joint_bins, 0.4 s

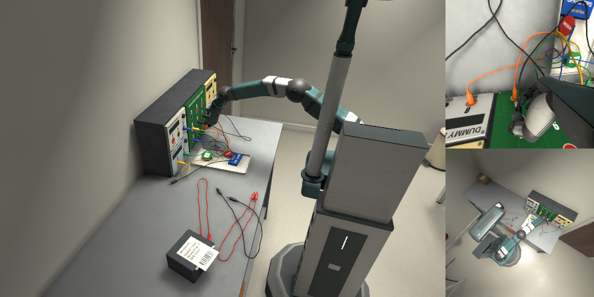R joints -77 56 56 34 -145, 274 761 120, 53 75 -39, -49 -10 -87, 10, tips 17 30 107, 18 65 108, 6 44 75. Torso joints 620. Base. Camera -955 240 857, 77 27 -58, 33 -94 0

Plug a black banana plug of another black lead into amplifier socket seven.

129 120 143 121 127 24 128 128 128 128 128 128 128 128 128 128 128 128 128
